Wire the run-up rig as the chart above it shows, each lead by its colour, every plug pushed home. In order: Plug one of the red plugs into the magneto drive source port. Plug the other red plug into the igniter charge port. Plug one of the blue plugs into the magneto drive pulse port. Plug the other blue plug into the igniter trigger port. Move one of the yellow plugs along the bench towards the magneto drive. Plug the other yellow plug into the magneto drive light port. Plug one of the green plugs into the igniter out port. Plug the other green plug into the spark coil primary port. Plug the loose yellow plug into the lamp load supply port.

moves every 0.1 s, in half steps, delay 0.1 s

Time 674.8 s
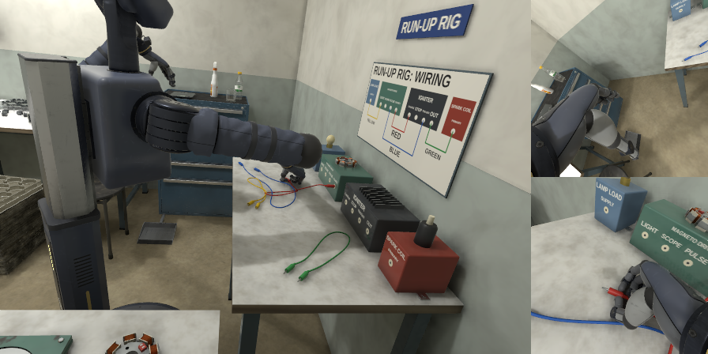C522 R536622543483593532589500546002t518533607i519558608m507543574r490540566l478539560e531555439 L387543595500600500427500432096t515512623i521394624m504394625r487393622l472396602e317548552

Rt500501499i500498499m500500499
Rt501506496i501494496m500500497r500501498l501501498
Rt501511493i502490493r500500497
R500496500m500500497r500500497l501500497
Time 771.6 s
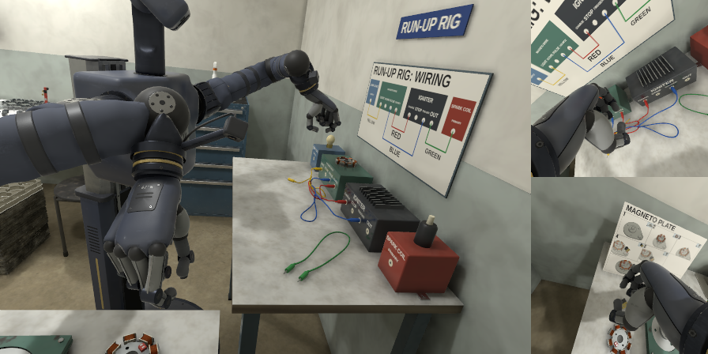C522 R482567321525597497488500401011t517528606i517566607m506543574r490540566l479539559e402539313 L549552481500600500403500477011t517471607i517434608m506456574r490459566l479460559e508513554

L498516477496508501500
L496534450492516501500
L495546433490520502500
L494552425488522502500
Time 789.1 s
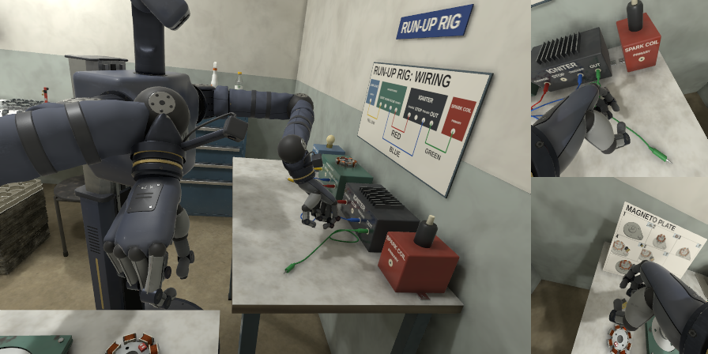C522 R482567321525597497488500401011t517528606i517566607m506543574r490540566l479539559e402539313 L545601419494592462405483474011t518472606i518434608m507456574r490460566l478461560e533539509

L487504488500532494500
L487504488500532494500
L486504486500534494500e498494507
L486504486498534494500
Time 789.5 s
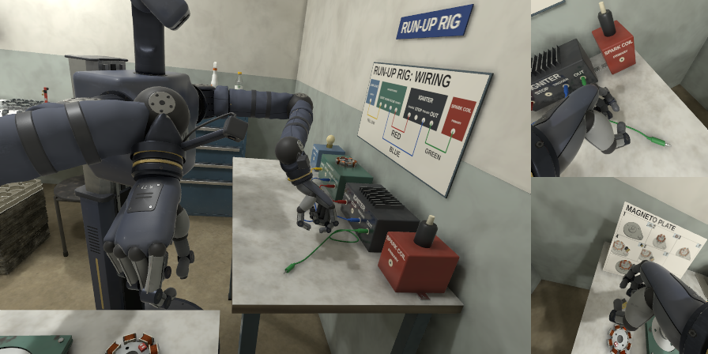C522 R482567321525597497488500401011t517528606i517566607m506543574r490540566l479539559e402539313 L542602416489593465401488499011t518472606i518434608m507456574r490460566l478461560e532539511

L487502488498534494500
L487504488498534494500
L487504488498532494500
L487504488498532494500
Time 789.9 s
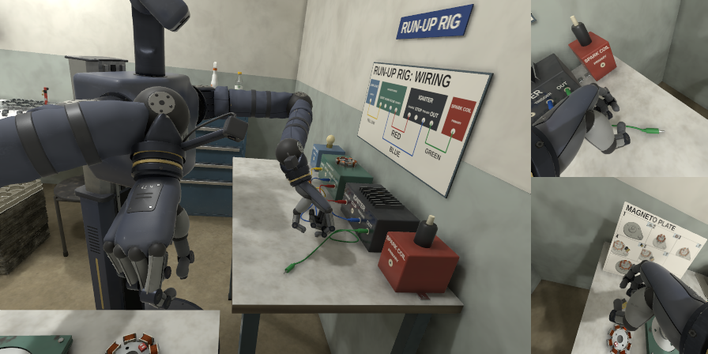C522 R482567321525597497488500401011t517528606i517566607m506543574r490540566l479539559e403540313 L539603413484593468403493525011t518472606i518434608m507456574r490460566l478461560e532538513

L486504486496534495500
L487506488496532495500
L489512489496528495500
L490520491497524497500
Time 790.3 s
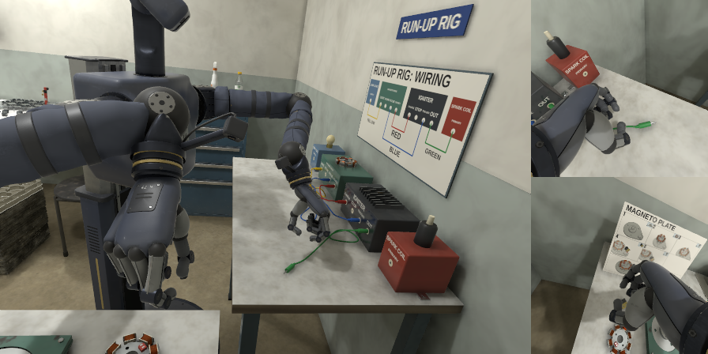C522 R482567321525597497488500401011t517528606i517566607m506543574r490540566l479539559e403540313 L536604410480593470413497548011t518472606i518434608m507456574r490460566l478461560e532539515

L493528494497514499500
L497532497499506498500
L498522501
L500506500
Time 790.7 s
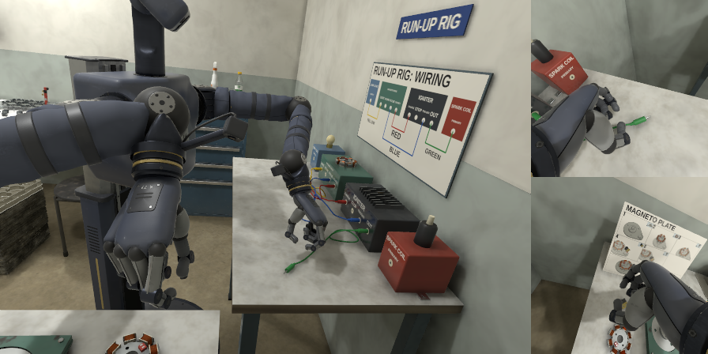C522 R482567321525597497488500401011t517528606i517566607m506543574r490540566l479539559e403540313 L534610409479593471419500559011t518472606i518434608m507456574r490460566l478461560e532542515

hold
hold
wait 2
L493512492
L486524482
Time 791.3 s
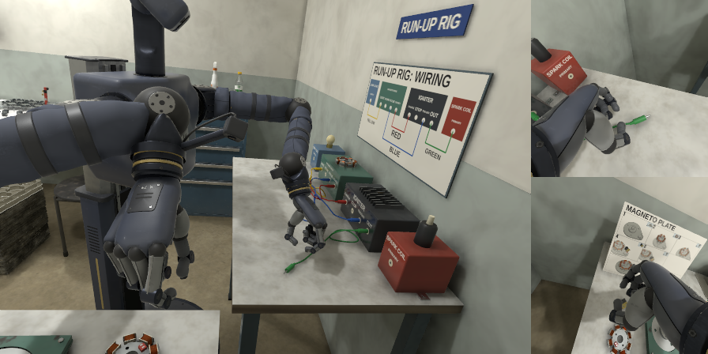C522 R482567321525597497488500401011t517528606i517566607m506543574r490540566l479539559e403540313 L534611409479593471419500559011t518472606i518434608m507456574r490460566l478461560e532543515

L483528479498502501500
L486528480e501516476
L490528485500500500500e501516480
L493528492
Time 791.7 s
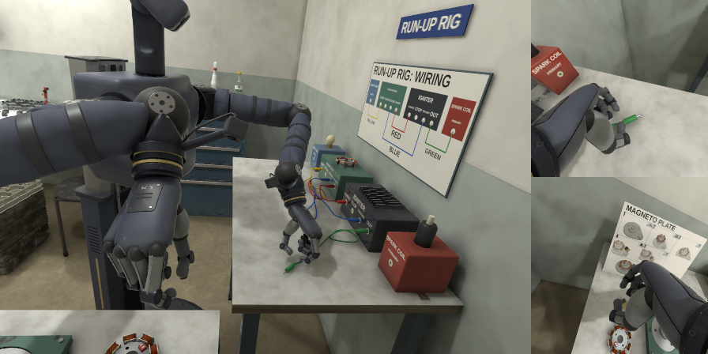C522 R482567321525597497488500401011t517528606i517566607m506543574r490540566l479539559e403540313 L531617405478593471420500560011t518472606i518434608m507456574r490460566l478461560e532547510

L497524497
L500516500
L500510500
L500506500
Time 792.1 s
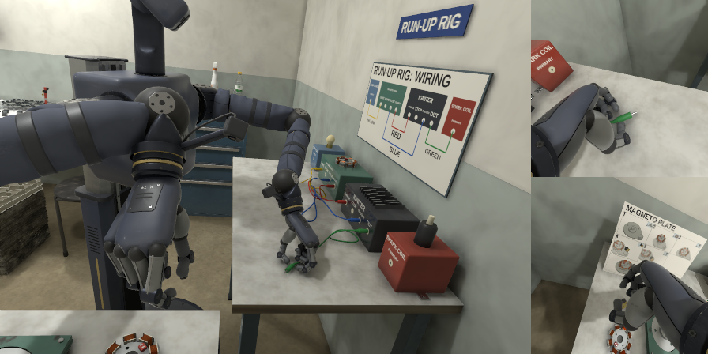C522 R482567321525597497488500401011t517528606i517566607m506543574r490540566l479539559e403540313 L530622403478593471420500559011t518472606i518434608m507456574r490460566l478461560e532551508

hold
hold
hold
Lt500495500i500505500
hold
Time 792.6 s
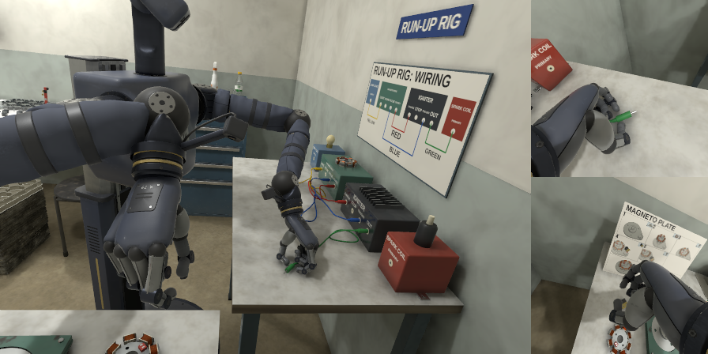C522 R482567321525597497488500401011t517528606i517566607m506543574r490540566l479539559e403540313 L530623403478593471419500559011t518472606i518435608m507456574r490460566l478461560e532552508

Li501505500
Li501505500
Lt500499500i501505500
Lt500498500i500505500
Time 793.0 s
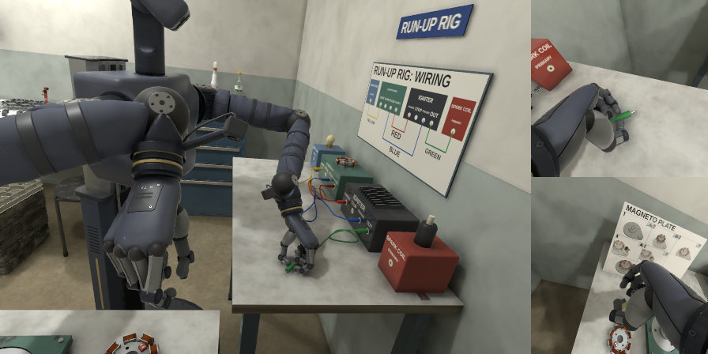C522 R482567321525597497488500401011t517528606i517566607m506543574r490540566l479539559e403540313 L530623403478593471419500559002t518467606i519442608m507456574r490460566l478461560e532552508

Lt500497500i500501500
Lt500497498i500504498l500500499
Lt501493496i502508495m500500497r500500497l500500497
Lt501490494i502512493l501500497
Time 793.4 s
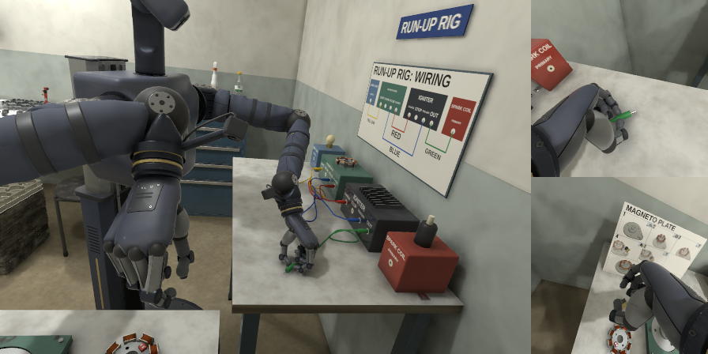C522 R482567321525597497488500401011t517528606i517566607m506543574r490540566l479539559e403540313 L530623403478593471419500559000t517465606i518444608m507456574r490460565l478461559e532552508

L500496500i502511493m500500497r500500497
L500488500t501488494i500513493m500500497r500500497l501499498
L500480500t502489494i497510494m500500497l501500498
L500472500t502492496i496507496m500500497r500500497l500500498
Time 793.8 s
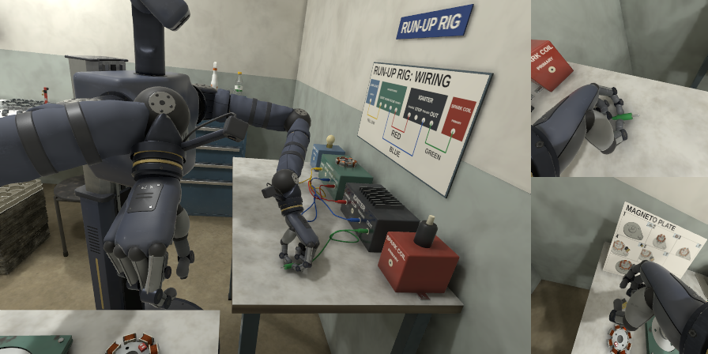C522 R482567321525597497488500401011t517528606i517566607m506543574r490540566l479539559e403540313 L530620403478593471419500559000t517466607i522445608m507456569r490460561l479460555e532550508

L500466500t502494497i497505497m500500497r500500497l500500498
L500462500m500500497l500500498
L498470501t502494497m500500497r500499498l500499498
L498486501m500500497l500499498
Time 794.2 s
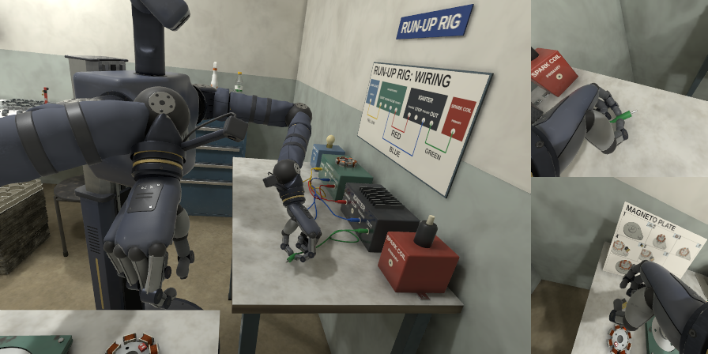C522 R482567321525597497488500401011t517528606i517566607m506543574r490540566l479539559e403540313 L530613403478593471419500559000t518466606i519445608m507456565r490460558l479460553e533546509

hold
Lm500499499r499499499l500499499
hold
L504494500501494502500
L511484500503486503500r500498499
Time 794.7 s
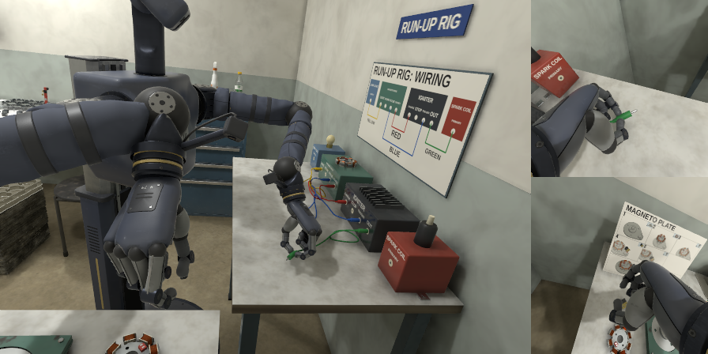C522 R482567321525597497488500401011t517528606i517566607m506543574r490540566l479539559e403540313 L530613403478593471419500559001t518466606i519445608m507455563r490458557l478458551e533545509

L514474499505478507500
L519468499505472509500
L523470498507468508500
L523474498507466508500
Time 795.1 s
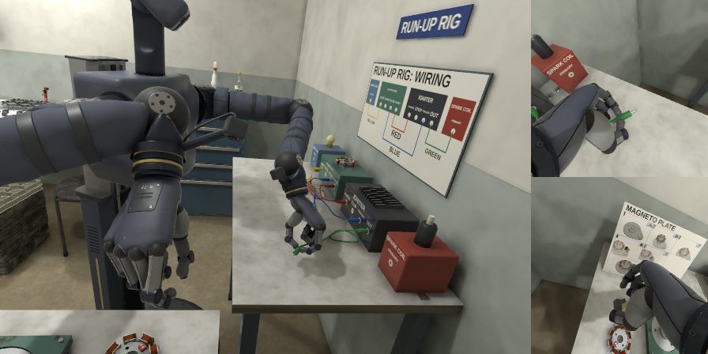C522 R482567321525597497488500401011t517528606i517566607m506543574r490540566l479539559e403540313 L533608403479593471411494546001t518466606i519445608m507455563r490457556l478458551e533542507

L521482498506468510500e500480478
Re500500500 L519490499504468511500
L518496497504466511500
L518498497502466510500
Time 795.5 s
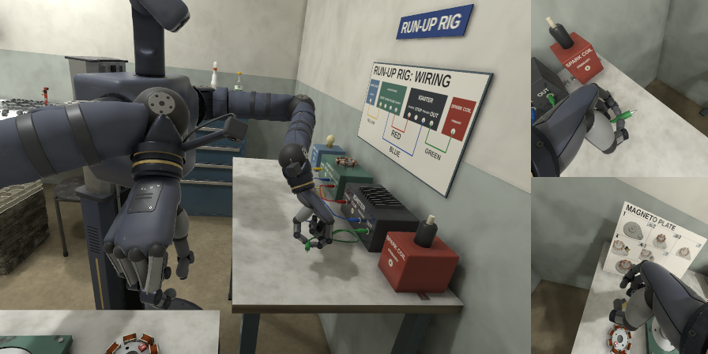C522 R482567321525597497488500401011t517528606i517566607m506543574r490540566l479539559e403540313 L538604403479593469403485522001t518466606i519445608m507455563r490457556l478458551e533538502

L517502500502468510500
L517502500502468510500
L516502498502468512500
L519502499500466511500
